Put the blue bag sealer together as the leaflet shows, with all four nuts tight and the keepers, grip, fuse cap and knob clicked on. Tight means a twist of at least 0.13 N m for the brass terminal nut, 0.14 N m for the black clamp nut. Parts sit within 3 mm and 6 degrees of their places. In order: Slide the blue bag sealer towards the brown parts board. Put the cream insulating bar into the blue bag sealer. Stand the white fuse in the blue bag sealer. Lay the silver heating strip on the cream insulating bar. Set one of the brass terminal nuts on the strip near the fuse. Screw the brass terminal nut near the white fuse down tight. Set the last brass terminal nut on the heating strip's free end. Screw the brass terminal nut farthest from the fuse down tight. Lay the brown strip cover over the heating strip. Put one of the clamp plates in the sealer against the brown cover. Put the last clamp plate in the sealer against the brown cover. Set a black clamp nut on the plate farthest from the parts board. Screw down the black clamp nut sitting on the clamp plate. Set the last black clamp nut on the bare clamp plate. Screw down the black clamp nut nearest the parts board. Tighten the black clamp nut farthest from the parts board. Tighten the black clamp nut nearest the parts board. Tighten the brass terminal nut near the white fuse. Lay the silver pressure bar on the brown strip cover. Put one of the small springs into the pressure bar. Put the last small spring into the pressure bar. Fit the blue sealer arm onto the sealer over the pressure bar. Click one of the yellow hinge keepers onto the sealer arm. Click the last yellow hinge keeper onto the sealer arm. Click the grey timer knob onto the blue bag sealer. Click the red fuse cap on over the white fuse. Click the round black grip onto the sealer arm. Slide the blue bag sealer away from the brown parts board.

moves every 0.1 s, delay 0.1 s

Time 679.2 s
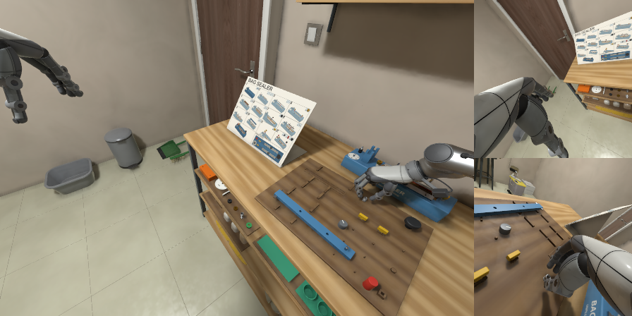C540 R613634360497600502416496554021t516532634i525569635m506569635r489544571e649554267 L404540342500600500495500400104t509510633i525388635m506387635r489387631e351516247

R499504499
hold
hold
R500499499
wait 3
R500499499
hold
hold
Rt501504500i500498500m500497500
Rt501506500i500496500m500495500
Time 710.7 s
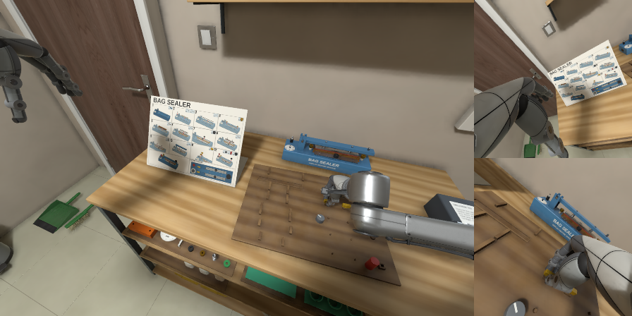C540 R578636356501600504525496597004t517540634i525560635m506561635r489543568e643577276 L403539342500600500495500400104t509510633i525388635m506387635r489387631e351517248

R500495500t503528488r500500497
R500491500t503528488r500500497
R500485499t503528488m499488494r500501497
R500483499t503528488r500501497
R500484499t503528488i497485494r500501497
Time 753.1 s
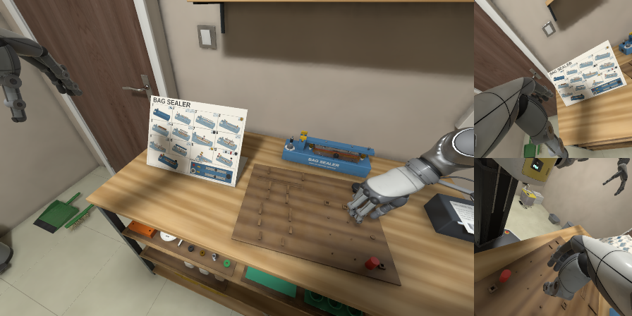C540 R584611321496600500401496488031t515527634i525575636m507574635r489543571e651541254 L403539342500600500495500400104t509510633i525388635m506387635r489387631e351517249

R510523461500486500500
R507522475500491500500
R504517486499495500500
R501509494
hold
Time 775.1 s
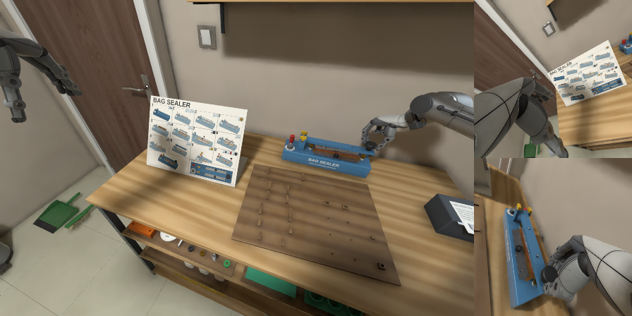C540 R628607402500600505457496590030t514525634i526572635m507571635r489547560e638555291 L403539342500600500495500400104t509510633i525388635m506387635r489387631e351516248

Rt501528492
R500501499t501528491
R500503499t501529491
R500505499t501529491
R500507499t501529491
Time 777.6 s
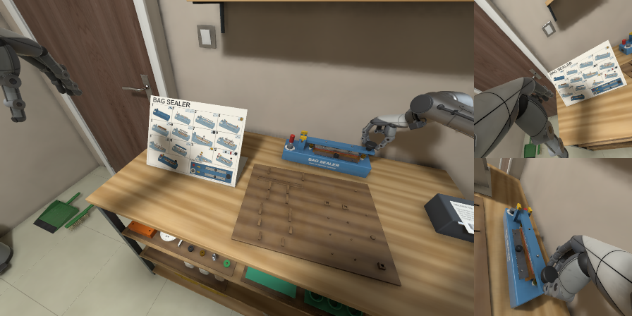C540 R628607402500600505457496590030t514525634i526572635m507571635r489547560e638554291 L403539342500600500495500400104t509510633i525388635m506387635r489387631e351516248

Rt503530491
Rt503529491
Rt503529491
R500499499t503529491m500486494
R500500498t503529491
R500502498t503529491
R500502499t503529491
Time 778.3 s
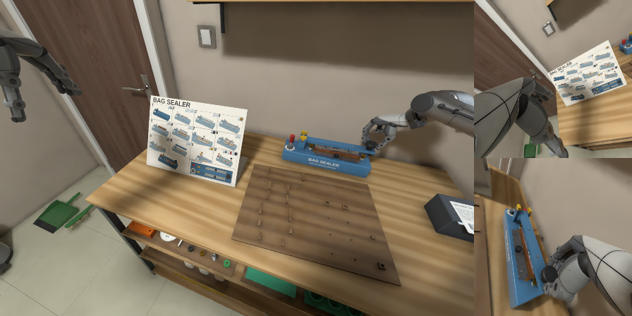C540 R628607402500600505457496590030t514525634i526572635m507571635r489547560e638554290 L404539342500600500495500400104t509510633i525388635m506387635r489387631e351516248

R499502499t503529491
Rt503529491
Rt503529491
Rt503529491
Rt503529491
Rt502520495i499491497m499491496
Rt500505499i500498499m500498499
Rt500499500i500501500m500501500
hold
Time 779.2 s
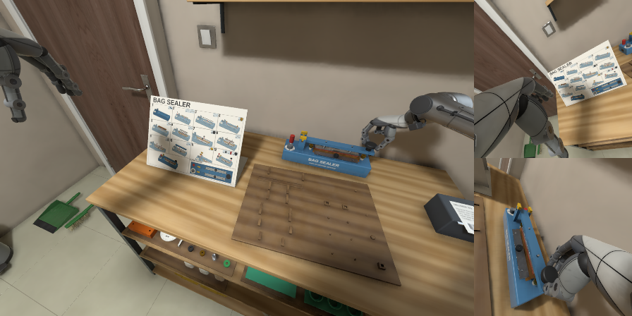C540 R628608402500600505458496590033t514523634i526573635m507572635r489547560e638555291 L404539342500600500495500400104t509510633i525388635m506387635r489387631e351516248

Ri500501500m500501500
Rt500500499i500501500
Rt500497500i500504500m500504500
Rt499494500i500508500m500510500r500498504
R500499499r500497507
Rt500499500m500505500r500497507
Rr500499506
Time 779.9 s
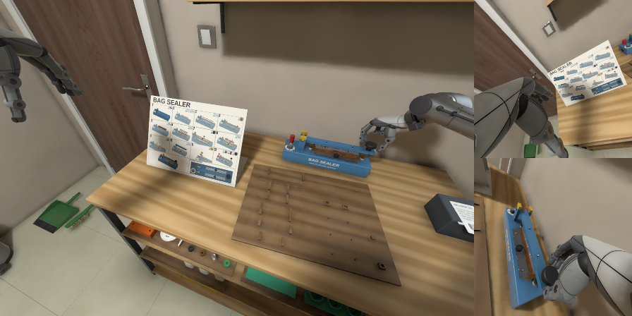C540 R628608402500600505457496590047t513518634i526581635m507582635r489545564e638555290 L404539342500600500495500400104t509510633i525388635m506387635r489387631e351516248

Rr500500504
hold
hold
R500496499r500500501
R500488499
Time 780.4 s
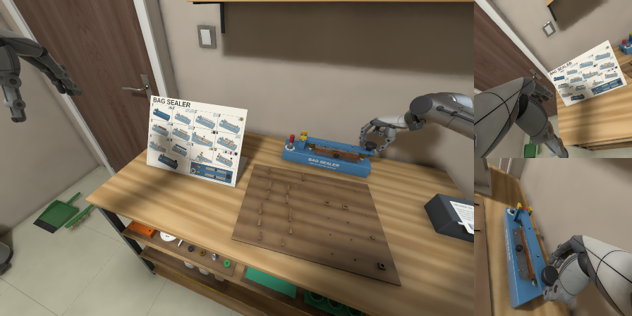C540 R628608402500600505457496590047t513519634i526582635m507583635r489544571e638555290 L404539342500600500495500400104t509510633i525388635m506387635r489387631e351516248

R501478498501501501500
R503467497502505505500
R507465496503511510500
R512477494505518516500
R514493492506524522500
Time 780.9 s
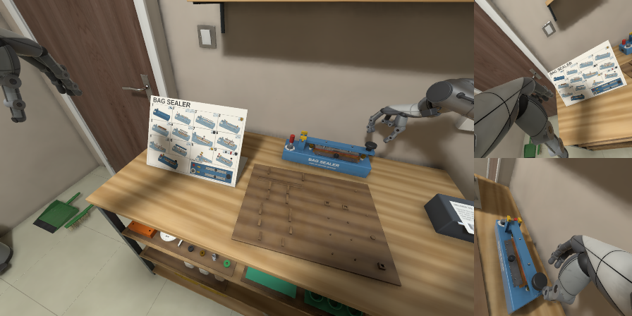C540 R630595402491599509468489594047t513519634i526582635m507583635r489544571e640551288 L404539342500600500495500400104t509510633i525388635m506387635r489387631e351516248

R517509491504526525500e513504476
R517520492502525526500
R516530492501524526500
R515539492499523526500
R514548492497520526500
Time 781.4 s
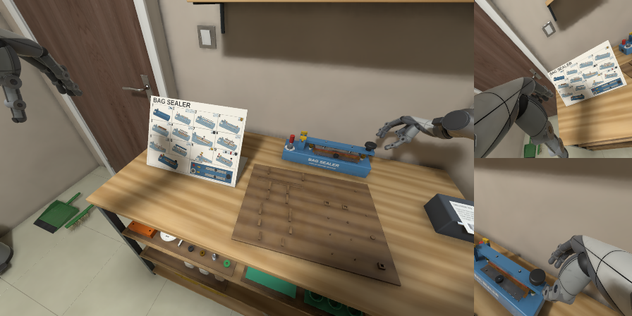C540 R637605399453585526524484596047t513519634i526582635m507583635r489544571e646555274 L404539342500600500495500400104t509510633i525388635m506387635r489387631e351516248

R512554494496517524500
R510555495497513518500e496531506
R506549496498508512500 Le498505505
R502536497499504506500
R500522498
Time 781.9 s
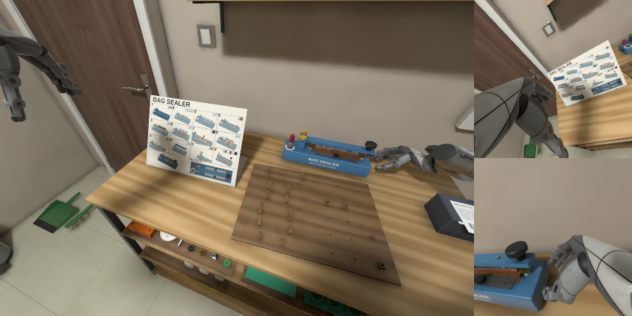C540 R641628397436570533545499589047t513519634i526582635m507583635r489544571e645567275 L403539342500600500495500400104t509510633i525388635m506387635r489387631e351517248

R500510499
hold
hold
R499498499
hold
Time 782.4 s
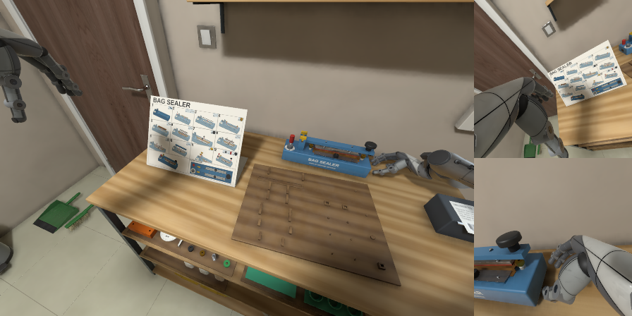C540 R641633397436570533545500589047t513519634i526582635m507583635r489544571e644572276 L403539342500600500495500400104t509510633i525388635m506387635r489387631e351516248

R499498499
R496497500500501500500
R493497501499502500500
R492497502499503500500
R491497502500503500500
R490497503
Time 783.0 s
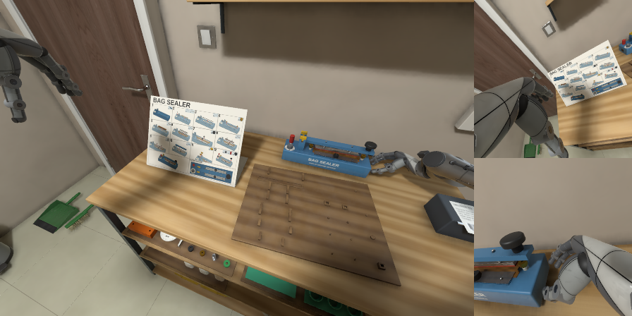C540 R639632398437570534547500588047t513519634i526582635m507583635r489544571e644569276 L403539342500600500495500400104t509510633i525388635m506387635r489387631e351516248

R488498503
R482498506
R476498508t500500501
R472498510
R470498512500502502500
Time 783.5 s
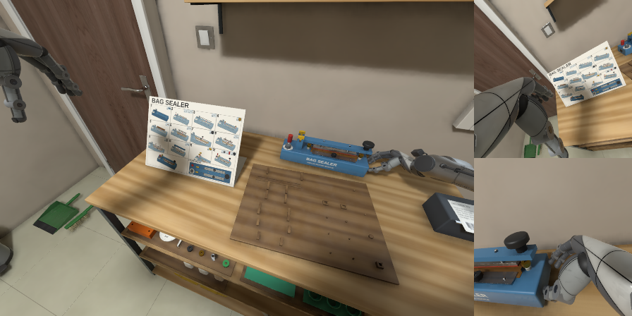C540 R635632399438571534548500588046t514520633i526582635m507583635r489544571e643565277 L403539342500600500495500400104t509510633i525388635m506387635r489387631e349516248

R470499513e494496514
R471499513e494507509
R472499513 Le499503504
R473499512
R471500513
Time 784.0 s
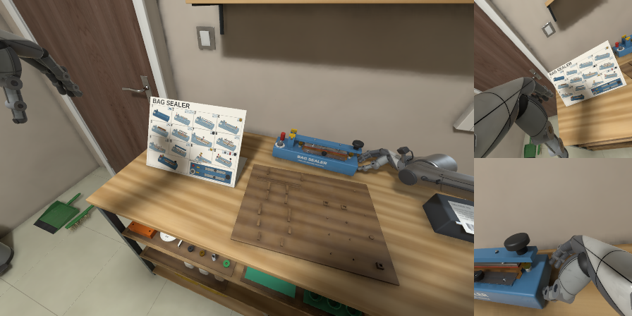C540 R626632402438571534549501587047t513519634i525582635m507583635r489544571e642564280 L403539342500600500495500400104t509510633i525388635m506387635r489387631e350516248

R469499514i501500501
R467499515i502500501
R469500513501501501500
R472500511
R474499509i503501500
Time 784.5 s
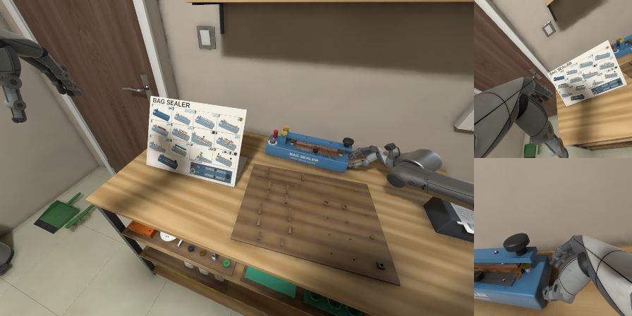C540 R617632405439571535550501587047t513519634i524582636m507583635r489544571e641572281 L403539342500600500495500400104t509510633i525388635m506387635r489387631e350516248

R478499508
hold
hold
Ri503499500
hold
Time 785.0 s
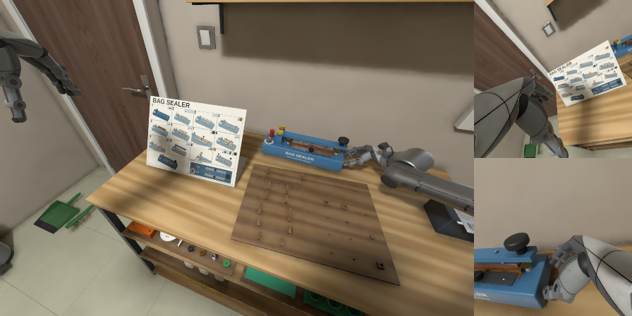C540 R614632407439571535550501587047t514520634i525583635m507583635r489544571e640574281 L403539342500600500495500400104t509510633i525388635m506387635r489387631e350516248

hold
Ri503498501
hold
hold
hold
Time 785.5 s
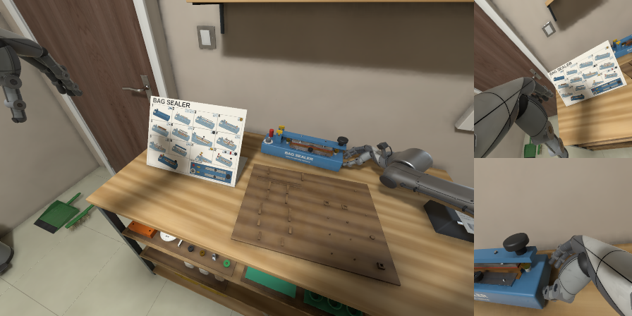C540 R614632407439570536551501586047t513519634i526582636m507583635r489544571e640575281 L403539342500600500495500400104t509510633i525388635m506387635r489387631e350516248

R484499505501498501500
R477499508501497501500
R470499511501496501500
R466499512501496501500
R463499513i503499500
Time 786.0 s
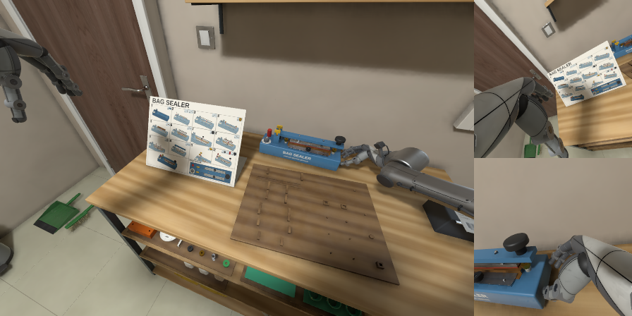C540 R611632409438570535550501587047t513520634i525582636m507583635r489544571e638576283 L403539342500600500495500400104t509510633i525388635m506387635r489387631e350516249

R463498512
R464498512t500499500i503498500
R464499512501498501500i503497500
R465499511
R465499511
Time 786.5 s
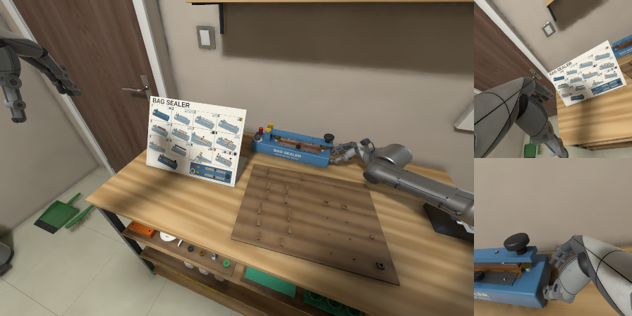C540 R601632413438570534549500587046t514520634i525583636m507583635r489544571e635581287 L403539342500600500495500400104t509510633i525388635m506387635r489387631e350516248

R464499512t500498500e486509515
R464499512
R463499511i504497500
R465499511t500499501
R467499510
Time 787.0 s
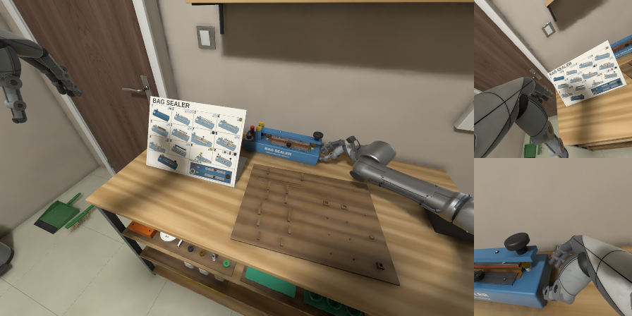C540 R591632417438571534549500587047t514519634i525582635m507583635r489544571e630584292 L403539342500600500495500400104t509510633i525388635m506387635r489387631e350516248

R468499509i503498500
R473499507
hold
hold
Rt500499500
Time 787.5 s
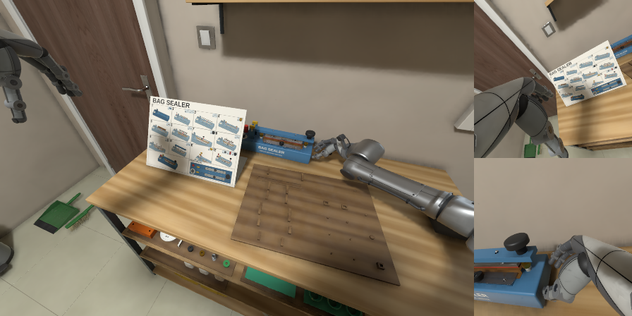C540 R584632419438571534548500588046t513519634i526581635m507583635r489544571e627587294 L403539342500600500495500400104t509510633i525388635m506387635r489387631e350516248

Ri502499500
hold
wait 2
Ri502500501
hold
R489499502
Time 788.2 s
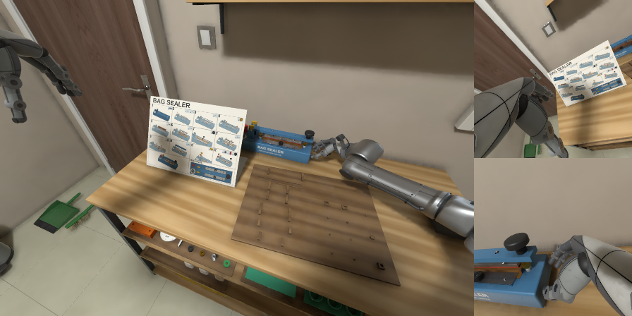C540 R584632419437570534548500588046t513519634i526581635m507583635r489544571e627587294 L403539342500600500495500400104t509510633i525388635m506387635r489387631e350516248

R483499504
R475499506
R467499508t500499500
R462499511i502501500
R458499512
